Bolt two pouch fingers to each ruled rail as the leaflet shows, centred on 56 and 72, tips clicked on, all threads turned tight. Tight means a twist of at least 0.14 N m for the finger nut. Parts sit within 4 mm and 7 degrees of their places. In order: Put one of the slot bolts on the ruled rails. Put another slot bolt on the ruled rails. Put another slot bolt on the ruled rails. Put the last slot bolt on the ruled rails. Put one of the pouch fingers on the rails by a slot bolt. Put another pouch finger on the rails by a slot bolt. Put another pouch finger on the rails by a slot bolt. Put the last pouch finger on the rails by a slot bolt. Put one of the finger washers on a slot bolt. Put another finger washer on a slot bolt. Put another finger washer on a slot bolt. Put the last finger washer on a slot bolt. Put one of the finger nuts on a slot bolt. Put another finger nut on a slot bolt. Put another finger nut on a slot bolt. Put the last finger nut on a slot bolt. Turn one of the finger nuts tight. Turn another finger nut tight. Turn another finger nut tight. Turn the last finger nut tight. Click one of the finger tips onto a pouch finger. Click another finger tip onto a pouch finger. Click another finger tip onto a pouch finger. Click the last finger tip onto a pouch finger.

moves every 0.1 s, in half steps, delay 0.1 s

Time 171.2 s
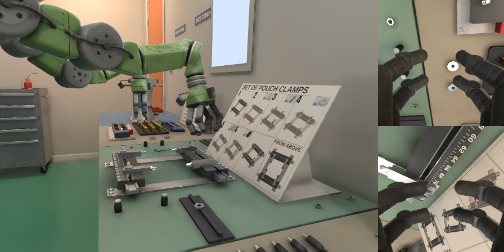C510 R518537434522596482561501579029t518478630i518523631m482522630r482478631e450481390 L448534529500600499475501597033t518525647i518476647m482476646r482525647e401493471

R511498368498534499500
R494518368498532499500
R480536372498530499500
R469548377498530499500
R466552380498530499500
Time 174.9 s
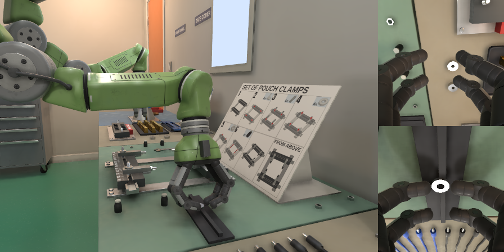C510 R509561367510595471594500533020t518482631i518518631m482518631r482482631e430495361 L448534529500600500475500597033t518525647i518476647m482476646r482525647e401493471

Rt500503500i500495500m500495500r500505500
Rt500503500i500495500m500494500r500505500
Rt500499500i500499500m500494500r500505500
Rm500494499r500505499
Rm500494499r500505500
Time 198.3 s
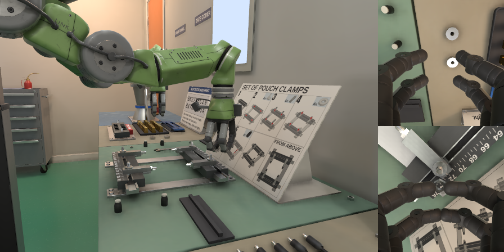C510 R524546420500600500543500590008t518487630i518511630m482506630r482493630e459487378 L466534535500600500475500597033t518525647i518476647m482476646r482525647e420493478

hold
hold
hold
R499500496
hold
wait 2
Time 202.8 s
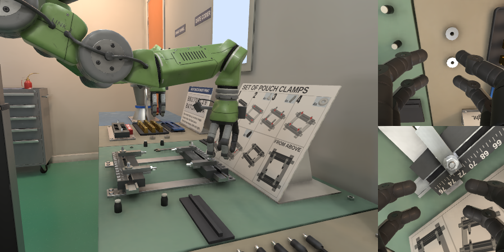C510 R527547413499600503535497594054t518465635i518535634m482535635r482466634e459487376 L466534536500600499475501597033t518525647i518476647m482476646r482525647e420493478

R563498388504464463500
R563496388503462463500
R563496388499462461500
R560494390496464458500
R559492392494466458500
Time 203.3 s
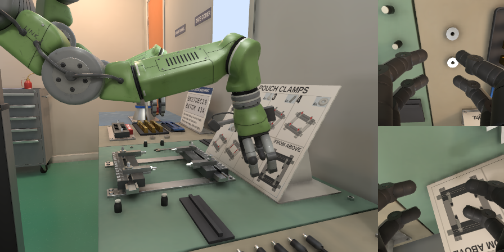C510 R542546388525596511503488599054t518465635i518535634m482535635r482466634e451496366 L466534535500600500475501597033t518525647i518476647m482476646r482525647e420493478

R559492392494468458500
R567496407492474461500
R583502434492480468500
R596514474493488476500
R604522518
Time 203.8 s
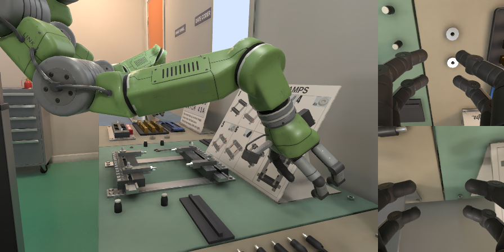C510 R563545363554583517473498596054t518465635i518535634m482535635r482466634e451501361 L466534535500600500475500597033t518525647i518476647m482476646r482525647e420493478

R606528548
R608528559501500498500
R603528557
R598524554
R581520546
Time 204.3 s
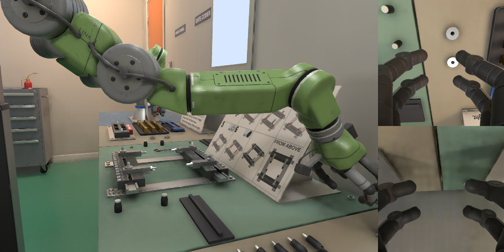C510 R588552373556581517471500596054t518465635i518535634m482535635r482466634e476495362 L467534535500600500475500597033t518525647i518476647m482476646r482525647e420493478

R561514536
R536508523
hold
hold
hold
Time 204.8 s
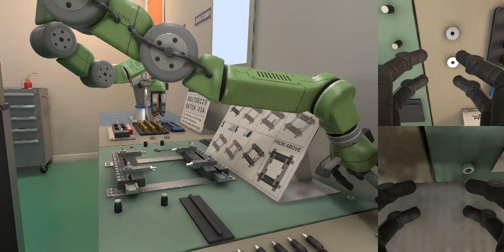C510 R603556381556581517472500596054t518465635i518535634m482535635r482466634e492487366 L467534535500600500475500597033t518525647i518476647m482476646r482525647e420493478

hold
hold
hold
hold
R506512502
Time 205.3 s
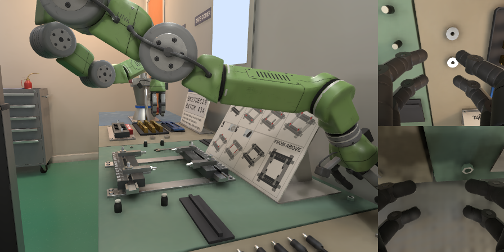C510 R602556381556581517472500596054t518465635i518535634m482535635r482466634e492487366 L467534535500600500475500597033t518525647i518476647m482476646r482525647e420493478

R513526505
R509528503
R502520501
R496510499
hold
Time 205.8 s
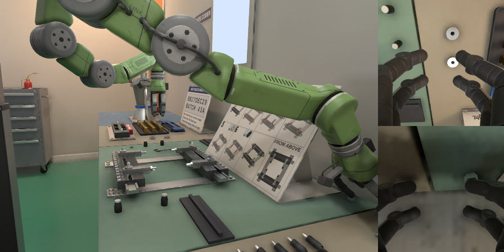C510 R605561382556581517472499596053t518465635i518535634m482535635r482466634e497483366 L467534535500600500475500597033t518525647i518476647m482476646r482525647e420493478

hold
hold
Ri500500501
R496502499
R487502493497496501500i500501501
R476502485497492503500
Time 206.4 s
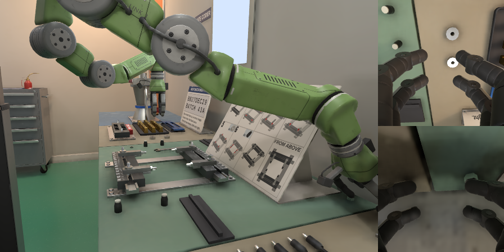C510 R604561382556581517472499596053t518465635i518535634m482535635r482466634e497483366 L466534535500600500475500597033t518525647i518476647m482476646r482525647e420493478

R467502480499488504500i500501501
R465504479498488506500
R464504481496488505500
R464504483496486505500i500500501
R464504483495486507500
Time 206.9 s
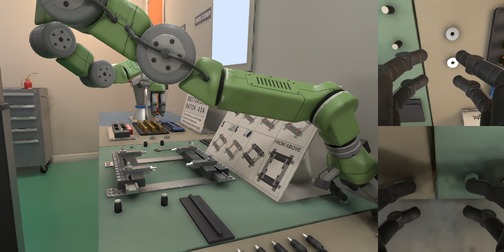C510 R598561378552583520463500593054t518465635i518535634m482535635r482466634e491488364 L466534535500600500475500597033t518525647i518476647m482476646r482525647e420493478

R464504483495486507500
R463504485495484507500
R460504486495484507500
R460504486495484507500
R462504487495484507500i500501501
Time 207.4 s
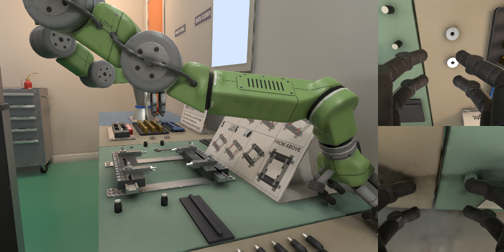C510 R589562374544587524452501588053t518465635i518534634m482535635r482466634e486491361 L466534535500600500475500597033t518525647i518476647m482476646r482525647e420493478

R462504489495484507500
R462504489495484507500i500502501
R462504487495484507500
R462504487495484507500
R460504488496486505500
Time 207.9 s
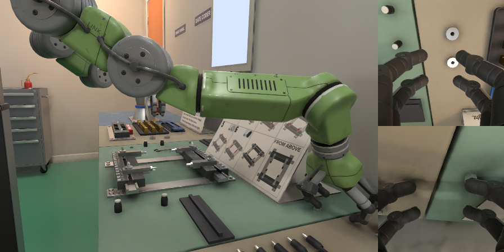C510 R580562371535590526440500580053t518465634i518534634m482535635r482466634e481493360 L466534535500600500475500597033t518525647i518476647m482476646r482525647e420493478

R459504490499488504500
R459504490499490502500
R458504487499490502500i500502501
R458504487497492501500
R458504492498492499500
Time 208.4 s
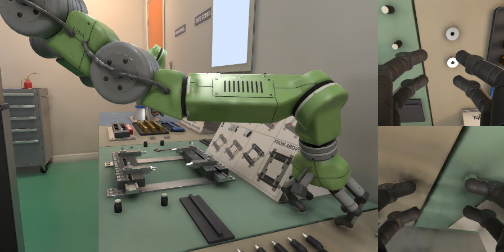C510 R570562368530591528432500574053t518465634i518535634m482535635r482466634e475496358 L466534535500600500475500597033t518525647i518476647m482476646r482525647e420493478

R457504495500494500500
R456504499500494500500
R456504506500494500500i500503502
R458504511
R459504513500496500500
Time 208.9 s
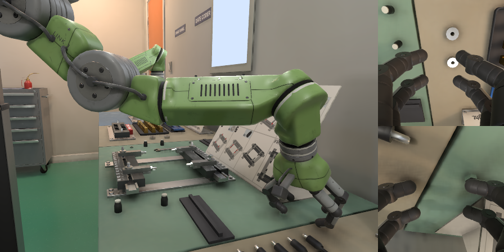C510 R559562368528591529428500570053t518465634i518535634m482535635r482466634e465499359 L466534535500600500475500597033t518525647i518476647m482476646r482525647e420493478

R463504515500496500500
R471504511
R478502507500498500500i500502501
R486488504
R493476502
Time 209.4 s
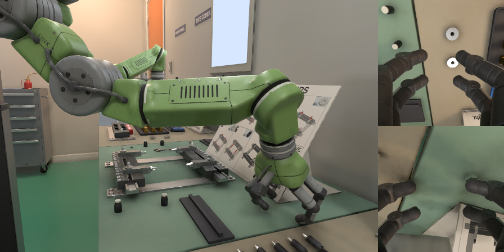C510 R552562371527591530427499568054t518465635i518535635m482535635r482466634e458501360 L466534535500600500475500597033t518525647i518476647m482476646r482525647e420493478

R500476500i500500499
Ri500499499
R498496499i500498499
hold
hold
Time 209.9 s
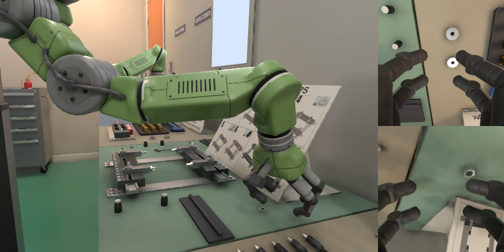C510 R551559371527591530427500568054t518465635i518535635m482535635r482466634e457500360 L466534535500600500475500597033t518525647i518476647m482476646r482525647e420493478

hold
R498476499
R498452499
R498436499
R498432499
R500440500
